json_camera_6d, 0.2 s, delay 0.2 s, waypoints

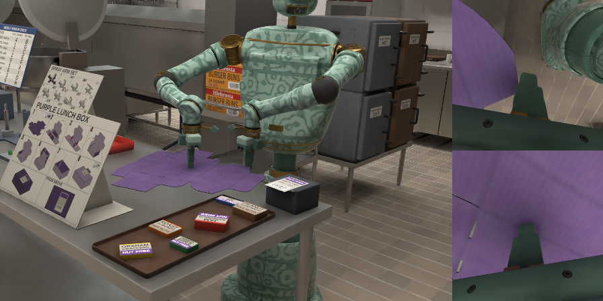R -129 51 1902, -4 96 27, 30 27 -92, 0. L 84 59 1959, -7 95 31, 68 -18 71, 0. Base. Camera 1498, 4 -96 -28
{"right": {"position": [-0.129, 0.051, 1.902], "rotation": [0.954, -0.047, 0.297, 0.298, 0.269, -0.916], "gripper": 0.000}, "left": {"position": [0.084, 0.059, 1.959], "rotation": [-0.730, -0.257, 0.633, 0.680, -0.179, 0.711], "gripper": 0.000}, "base": [0.000, 0.000, 0.000]}

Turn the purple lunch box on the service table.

{"right": {"position": [-0.130, 0.054, 1.904], "rotation": [0.953, -0.050, 0.298, 0.300, 0.270, -0.915], "gripper": 0.000}, "left": {"position": [0.089, 0.081, 1.882], "rotation": [-0.731, -0.224, 0.645, 0.681, -0.176, 0.711], "gripper": 0.000}, "base": [0.000, 0.000, 0.001]}
